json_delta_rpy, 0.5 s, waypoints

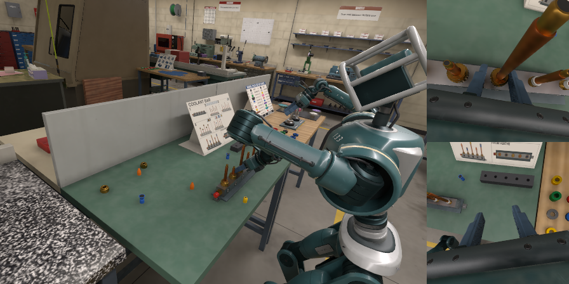R 401 -405 264, 58 21 -79, 35 -94 1, 50. L 453 0 65, 70 -7 -71, -10 -99 0, 38. Base. Camera 117 833 586, 46 -78 -42, -83 -54 10

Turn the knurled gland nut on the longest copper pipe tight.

{"right": {"position": {"x": -0.7, "y": 0.9, "z": 0.3}, "rotation": {"roll": -0.1, "pitch": 0.0, "yaw": 0.0}}, "left": {"position": {"x": 17.0, "y": -10.5, "z": -0.9}, "rotation": {"roll": 0.5, "pitch": 0.1, "yaw": 0.3}, "grip": 0.33}, "base": {"forward": -0.2, "left": 0.5, "turn_left": 0.1}}
